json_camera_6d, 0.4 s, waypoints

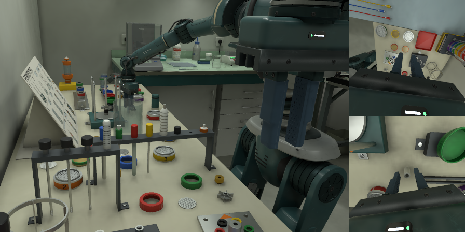R -217 -46 1407, -5 95 32, -55 -29 78, 38. L 119 20 325, -4 95 31, -96 5 -28, 22. Base. Camera 449, 5 -95 -32
{"right": {"position": [-0.217, -0.046, 1.407], "rotation": [-0.831, 0.142, -0.537, -0.554, -0.291, 0.780], "gripper": 0.038}, "left": {"position": [0.119, 0.020, 0.325], "rotation": [0.277, 0.307, -0.911, -0.960, 0.046, -0.276], "gripper": 0.022}, "base": [0.000, 0.000, 0.000]}

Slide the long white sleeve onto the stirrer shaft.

{"right": {"position": [-0.217, -0.046, 1.407], "rotation": [-0.825, 0.144, -0.547, -0.564, -0.287, 0.775], "gripper": 0.030}, "left": {"position": [0.118, 0.021, 0.324], "rotation": [0.277, 0.307, -0.911, -0.960, 0.046, -0.276], "gripper": 0.022}, "base": [0.000, 0.000, 0.000]}
